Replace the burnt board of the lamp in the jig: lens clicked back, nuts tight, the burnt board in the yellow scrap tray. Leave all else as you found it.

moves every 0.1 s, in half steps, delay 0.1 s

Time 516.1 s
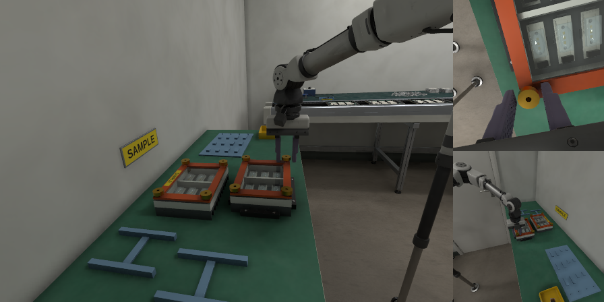C521 R542571407500600500402500522033e589479337

R490496457500500500467e520490481
R495498474
hold
hold
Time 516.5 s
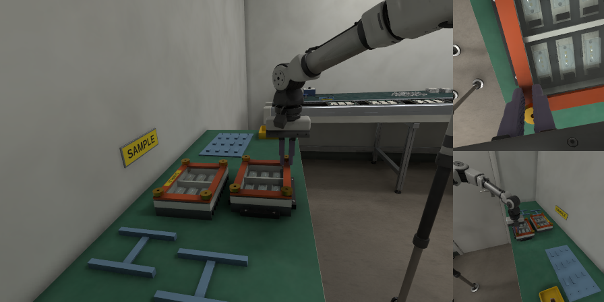C521 R541571400500600500402500522005e592478334

R495500507
R486500514
R480500521
R481500523
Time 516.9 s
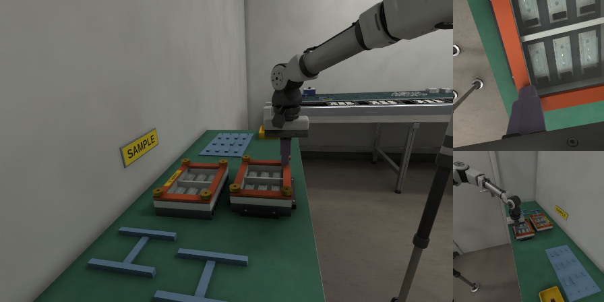C521 R539571402500600500402500522000e590479335

R490500534
R504500550
R517500552
R523498535
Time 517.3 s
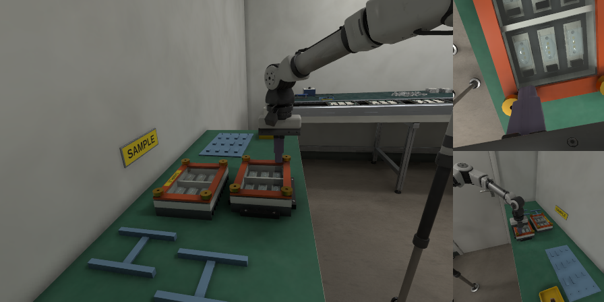C521 R537571408500600500402500522000e586480339

R536498515e504488499
R550500496e516482486
R550500483
R533500476
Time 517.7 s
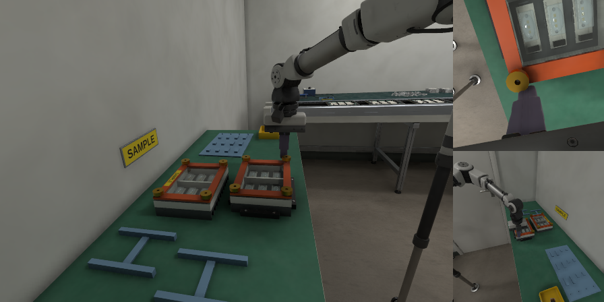C521 R543571413500600500403499523000e586478340

R514500466
R496500450
R483500448
R475500463
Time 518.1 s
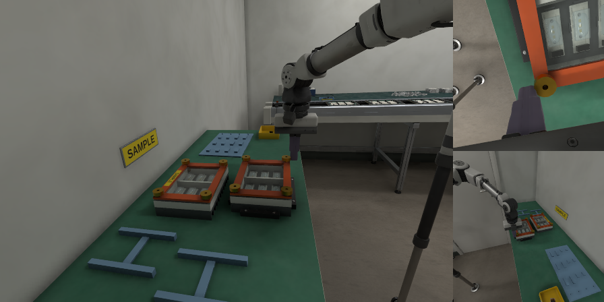C521 R548571406500600500403500523000e591478335

R466498486
R450498504e480504519
R452498516e475504525
R467500522
